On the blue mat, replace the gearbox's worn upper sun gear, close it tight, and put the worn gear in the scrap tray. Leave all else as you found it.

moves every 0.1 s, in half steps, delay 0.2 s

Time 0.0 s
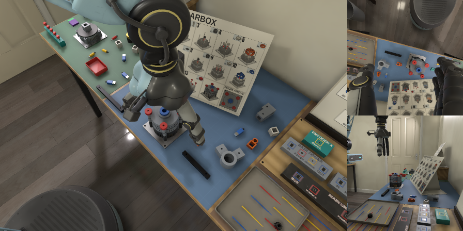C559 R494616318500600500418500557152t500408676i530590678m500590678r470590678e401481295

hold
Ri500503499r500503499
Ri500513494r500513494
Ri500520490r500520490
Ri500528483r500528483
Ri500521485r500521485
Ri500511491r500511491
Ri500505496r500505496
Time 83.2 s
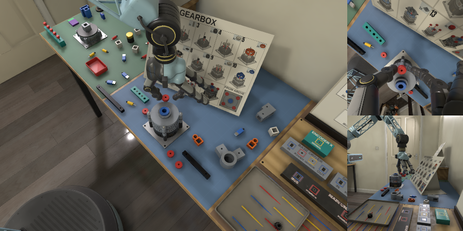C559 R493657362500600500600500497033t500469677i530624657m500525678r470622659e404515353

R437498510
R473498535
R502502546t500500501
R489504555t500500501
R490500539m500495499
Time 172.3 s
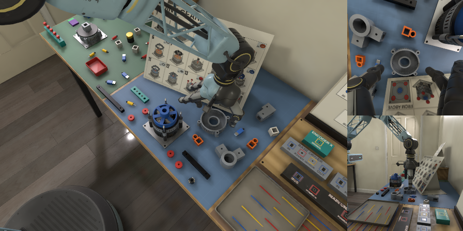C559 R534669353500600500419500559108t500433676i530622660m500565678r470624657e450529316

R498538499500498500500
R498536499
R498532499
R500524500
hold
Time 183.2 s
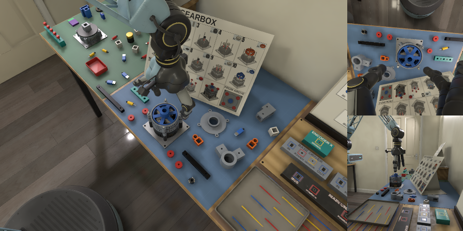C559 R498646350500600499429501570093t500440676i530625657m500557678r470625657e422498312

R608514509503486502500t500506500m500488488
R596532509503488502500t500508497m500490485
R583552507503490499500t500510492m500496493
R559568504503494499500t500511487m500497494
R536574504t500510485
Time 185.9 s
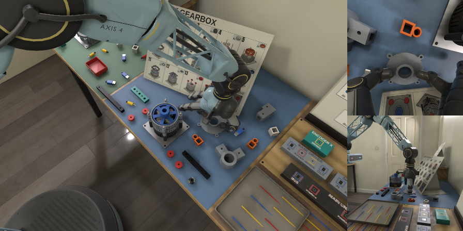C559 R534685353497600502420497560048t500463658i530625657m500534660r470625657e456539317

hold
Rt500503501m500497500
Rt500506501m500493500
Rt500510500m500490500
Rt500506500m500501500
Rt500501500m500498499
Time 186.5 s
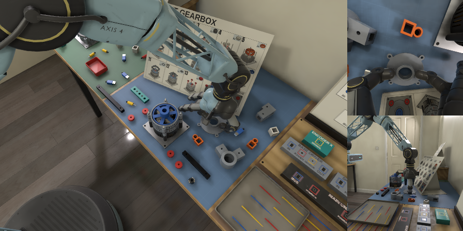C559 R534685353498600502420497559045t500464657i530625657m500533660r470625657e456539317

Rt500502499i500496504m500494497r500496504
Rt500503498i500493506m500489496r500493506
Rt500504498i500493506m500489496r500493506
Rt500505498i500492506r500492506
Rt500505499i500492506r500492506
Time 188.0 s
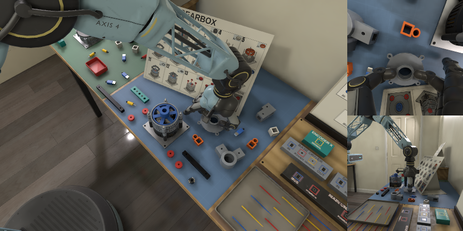C559 R534681353498600502420497559039t500468658i530601674m500530660r470601674e455537316

R500492500
hold
hold
R500476500
R499446502
R494410501
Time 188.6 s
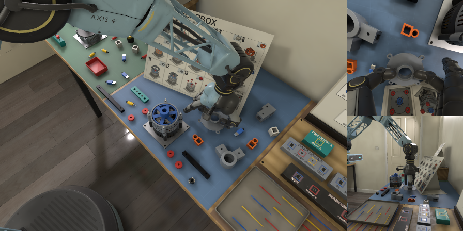C559 R534678353497600502420497559039t500468658i530600674m500530660r470601674e454535316

R482390498500502500500
R451390495500506500500
R417404493497510501500e419404496
R389438492496514500500
R375470492496516500500
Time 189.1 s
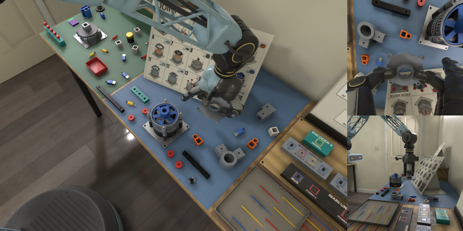C559 R529656353498600503421497561039t500468658i530600674m500530660r470600674e445520312

R377496489497516501500
R392504488497514501500
R414516490497510501500
R433524493497508501500
R459530498
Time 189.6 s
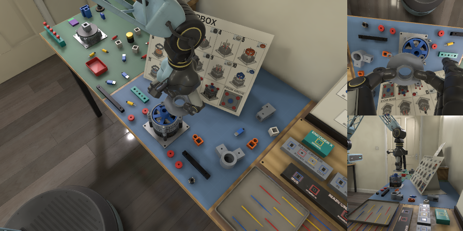C559 R503648350500600501429499570039t500468658i530600674m500530660r470600674e425500312

R479528499
R493520500
Rt500506498m500492498r500499500
hold
hold
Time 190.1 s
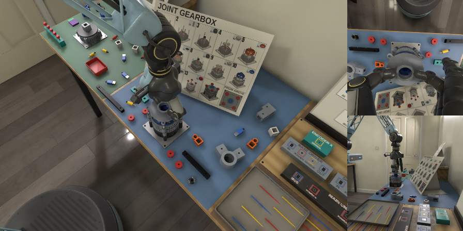C559 R490655349500600499432500573039t500468658i530600674m500530660r470600674e422499314

Rm500491497r500497501
hold
Rr500496501
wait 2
R501502498502502501500
R500504496
R500508496502500501500
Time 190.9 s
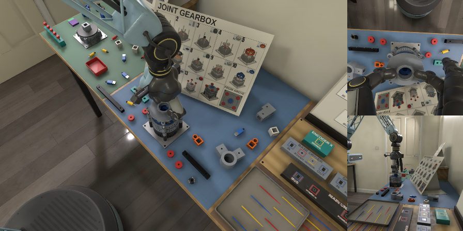C559 R490655349500600499432500573039t500468658i530600674m500530660r470594676e422500314

R498510499
R500512500
R500512500
R500512500
R500512500
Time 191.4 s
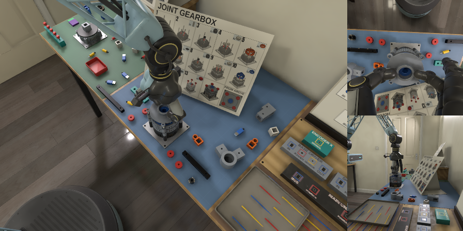C559 R490657349499600501432499574039t500468658i530600674m500530660r470594676e424501314

R500512500
R501510498
R500510500
R500510500
R500508500
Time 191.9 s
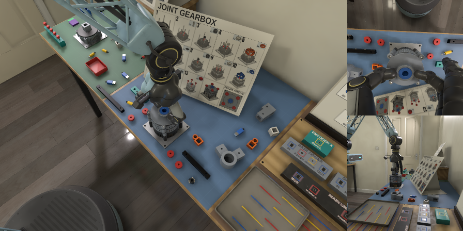C559 R490661349499600500432499574039t500468658i530600674m500530660r470594676e426502315

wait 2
Rt500504498m500493498
Rt500502499m500497499
Rt500499500m500500501
Rm500501500
Rt500499500
Rt500499500m500501500
Rt500497500i500502499m500503500r500502499
Rt500496500m500504500
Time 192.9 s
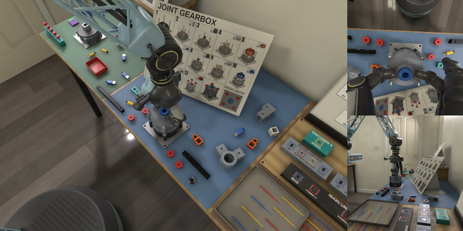C559 R490662349499600501432499574042t500467658i530600674m500532660r470594676e427503315

hold
Rt500498500
hold
R500498500
hold
Ri500505497r500507497
R500496500i500512492m500499500r500514492
R500482500i500513491r500521487
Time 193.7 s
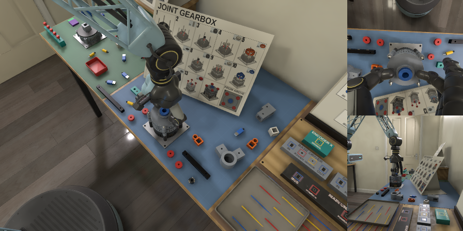C559 R490662349499600501432499574049t500463658i530602674m500536660r470596675e427503315

R500466500i500513491r500518488
R500456500i500512491r500513491e477478492
R500454500i500509493r500508494e475478491
R500460500r500505496e479482492
R500470500e485486493
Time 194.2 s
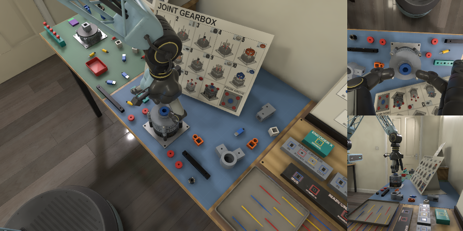C559 R490655349499600501432499574049t500463658i530621660m500535660r470620660e423500314

R500484500e492492497
Ri500501499r500501499
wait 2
Rt500499502m500501502
Rt500488512m500512511
Rt500470519m500532518
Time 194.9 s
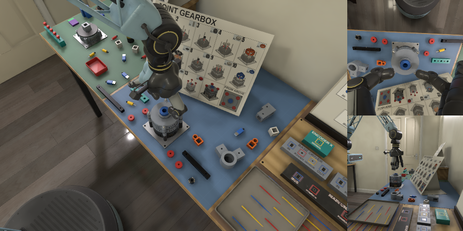C559 R490649349499600501432499574049t500463658i530624657m500535660r470624657e420497312

Rt500453516m500546515
Rt500456506m500540506
Rt500472499m500524499
Rm500509499
hold
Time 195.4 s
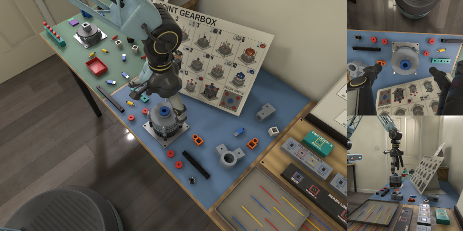C559 R490650349499600501432499574125t500427678i530625657m500575679r470624657e420497312

hold
R487500499500494500500t500502500m500496500
R472500496500486500500t500506500m500493500
R457500494500476500500t500509500m500490500
R445500494500466500500t500510500m500490500
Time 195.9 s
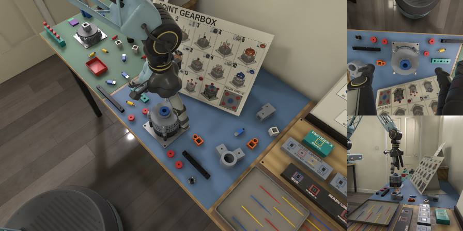C559 R490650349499600500431499573152t500408676i530625657m500590678r470624657e420496312

R429498496500456500500t500510500m500490500
R417498500500446500500t500508500m500490500
R416498509500440500500t500507499m500490499
R423500517500438500500t500506499m500490499
R438502531500438500500t500507500m500489500
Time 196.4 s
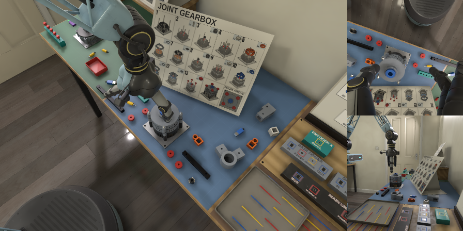C559 R474649348499600500411499546127t500423676i530625657m500573679r470624657e413491307

R451510540500442500500t500507500m500489500
R469534537500454500500t500508500m500489500
R482556529500470500500t500509500m500489500e528530534
R490566515499484502500t500509500m500489500e535536539
R496562510502492501500t500509500m500488500e532534535
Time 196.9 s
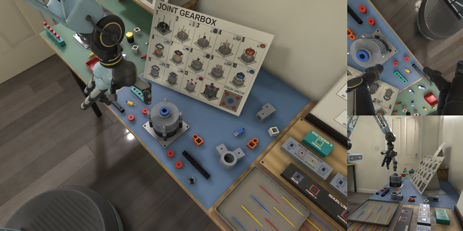C559 R459651355500600500400500498104t500431676i530625657m500558678r470624657e411489308

R498554503502496501500t500509500m500488500e530530528
R498548499t500509500m500488500e526528523
R500542500t500509500m500489500e522524518
R500534500501500498500t500509500m500489500e516520515
R500526500t500510500m500495500
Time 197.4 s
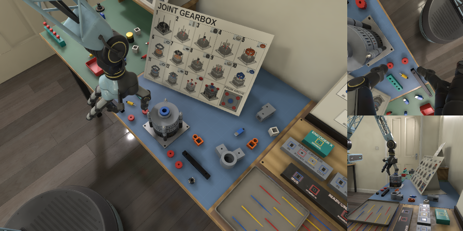C559 R458667358499600500401499486075t500443676i530625657m500541678r470624657e419498316

R498518499t500511500m500495500
Rt500512500m500497500
R500502500t500512500
Rt500512500
Rt500502499i500499501m500495499r500499501
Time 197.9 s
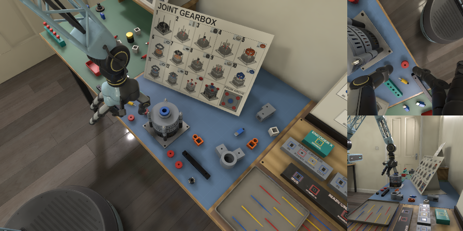C559 R457674358500600500401500486047t500458676i530625657m500529678r470624657e422502319

Rt500501499i500500499m500499500r500501500
Rt500503500i500500499
Rt500504500i500499500m500498500r500499501
Rt500507499i500497503m500492498r500494505
Rt500501500i500501500m500502500r500499500
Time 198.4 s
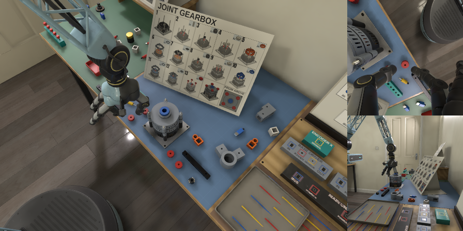C559 R458674358500600500401500486036t500466676i530624657m500526678r470625656e422502319

Rt500501500m500504501r500501499
hold
Rr500502499
hold
hold
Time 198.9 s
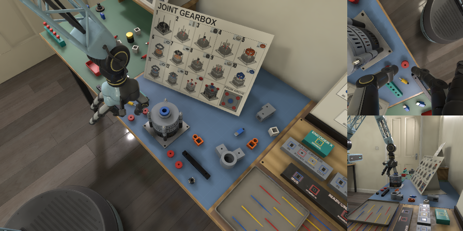C559 R458674358500600500401500486033t500471676i530625657m500527678r470624657e422502319

hold
hold
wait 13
R500518500
R499534502
R499540502
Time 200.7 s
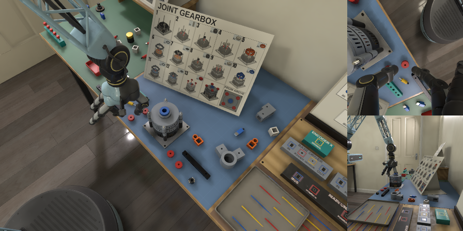C559 R458674358500600500401500486033t500471676i530625657m500527678r470625657e422502319

R500530500
R498516499
hold
hold
Rt500501500m500498500
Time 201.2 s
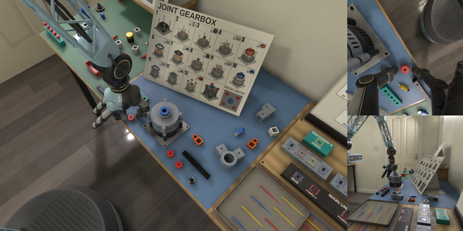C559 R457681358500600500401500486033t500471676i530625657m500527678r470625657e426507323

Rt500505500m500495500
Rt500508500
Rt500506501m500495500
Rt500504500m500495500
Rt500504500m500495500
R500502500t500503499m500496499
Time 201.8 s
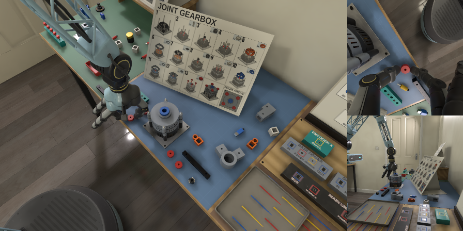C559 R457681358500600500401500486022t500477676i530625657m500522678r470625657e426507323

Rt500506498i500496503m500491497r500497503
Rt500509496i500493506m500486494r500493506
Ri500493506m500486494r500491508
Rt500510497i500492506m500486495r500492506
Ri500492506r500492506
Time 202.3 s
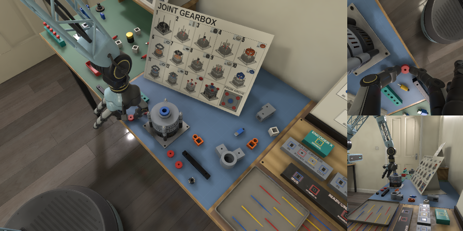C559 R457682358500600500401500486017t500479675i530620661m500519678r470620661e426507323

Ri500492506r500493505
Ri500492505
Ri500492505
R500498500i500493504r500501499
R500490500i500492504
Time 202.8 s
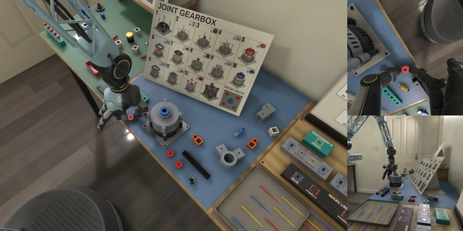C559 R457682358500600500401500486017t500479676i530610669m500519678r470607671e426507323

R500482500
R500476500i500494503
R500476500i500495502
hold
R500496500
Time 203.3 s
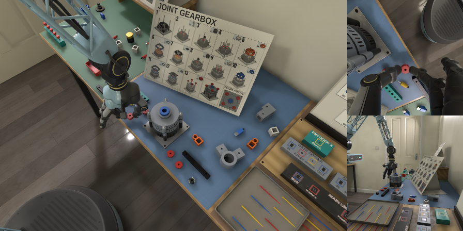C559 R457678358500600500401500486017t500479676i530598675m500520678r470603674e425505321

hold
hold
R500476500500502500500
R502448501500504500500
R507412500500516500500
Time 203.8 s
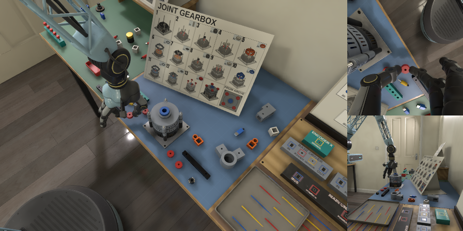C559 R457677358500600500401500486017t500479676i530595676m500520678r470603674e424504320

R512392500500532500500e439442462
R522394502499558502500e433448474
R527412505499582502500e443464493
R535444505499596502500
R537470505498598499500
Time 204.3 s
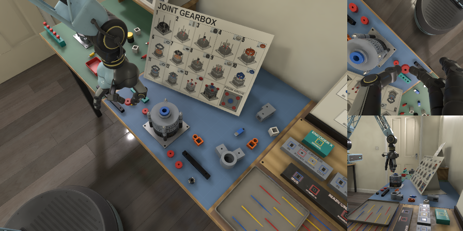C559 R460653358500600500402500517017t500479676i530595676m500520678r470603674e412492312

R535492505498598499500
R533500504498598499500
R533500504500598500500
R536500504500596500500
R533500504500596500500
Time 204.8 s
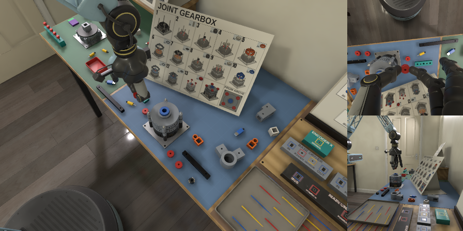C559 R469648360500600500451500587017t500479676i530595676m500520678r470603674e406491318

R535500505498596499500e488520545
R533500504498596499500e487522546
R533500504498596499500e490522546
R533500504501596498500e491522544
R533500504501596498500
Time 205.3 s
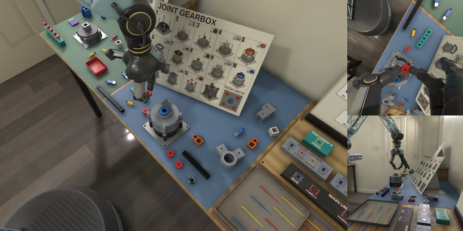C559 R477648361500600500528500596017t500479676i530595676m500520678r470603674e404496328

R533502504500594500500
R533502504498590499500
R528504504498580499500
R524506503501568498500
R519512503501556498500
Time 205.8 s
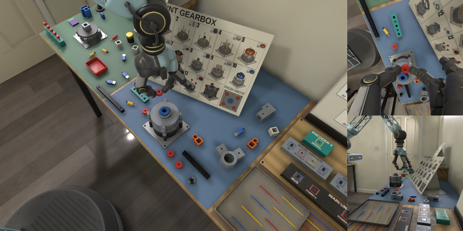C559 R487648362499600500594501535017t500479676i530595676m500520678r470603674e403502339

R516520501501544498500
R509526501500524500500
R503526499500508500500
R500518500
hold
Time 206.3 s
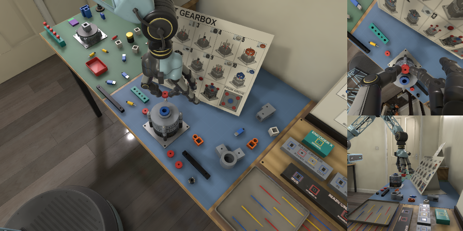C559 R490652363500600500600500497017t500479676i530595676m500520678r470603674e404509346

hold
hold
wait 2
R499502497
R500506496
R500508496
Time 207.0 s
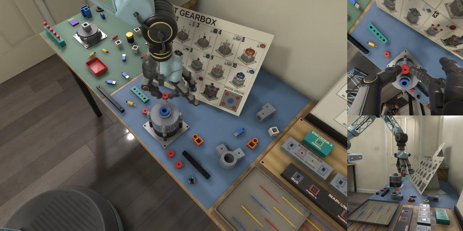C559 R490654363500600500600500497017t500479676i530595676m500520678r470603674e405510347

R499508497
R498508499
R500510500e499508509
R500510500
R500508500
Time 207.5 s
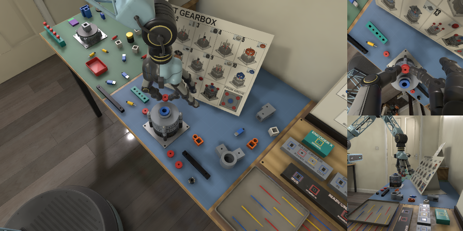C559 R490656362500600500600500497017t500479676i530595676m500520678r470603674e405510347

R501498498
hold
hold
R499500497
hold
hold
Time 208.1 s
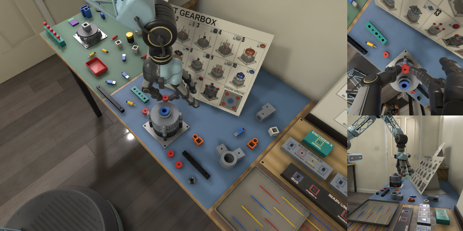C559 R490657362500600500600500497017t500479676i530595676m500520678r470603674e405511348

Rt500507498m500489496r500504498
Rt500502499m500496499r500502499
Rt500499500m500501500r500499500
Rr500498501
Rt500499500m500501500
Rt500499500r500497502
Rt500497500i500504498m500503500r500501500
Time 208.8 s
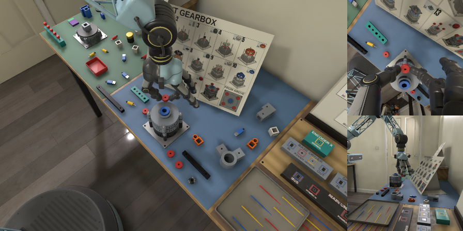C559 R490657362500600500600500497020t500477676i530595676m500521678r470602674e405511348

Rt500494500i500512494m500504500r500509494
Rt500495500i500520489r500515490
Rt500497500i500520488r500512492
Ri500515489r500515488
Ri500510492r500510492
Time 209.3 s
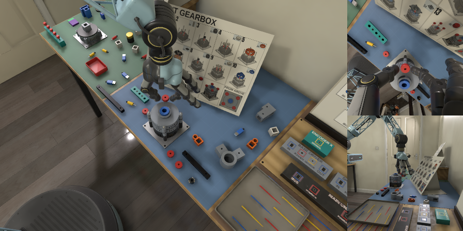C559 R490657362500600500600500497029t500472676i530610668m500525678r470610669e405511348

R497500505r500508493
R481500523r500505495
R468502536i500503497r500503497
R481502512
R499502471i500502498
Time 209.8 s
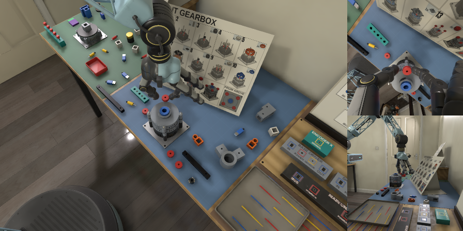C559 R489657364500600500600500497031t500472676i530623659m500526678r470622659e404511348

R497500448i500504496m500495499
R485500448m500493498
R518498468m500490498
R560502472497504501500m500484496
R554502508m500490497
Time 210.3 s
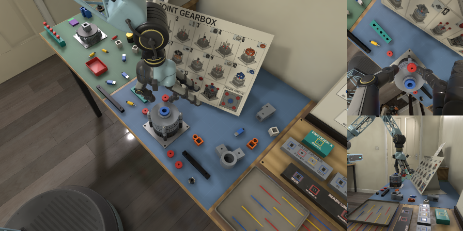C559 R486657361500600501600500498042t500472676i530622659m500537681r470624657e403508346

R513502539m500499500
R500498552m500503501
R511498550t500503499e493522526
R483500534
R439500514t500507498
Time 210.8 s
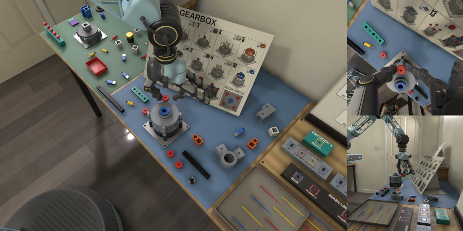C559 R494657364500600500600500497034t500467677i530622659m500524678r470624657e408513348

R447496486t500504499
R487498461t500501500
R497502448
R487500447m500494499
R519498467m500492498
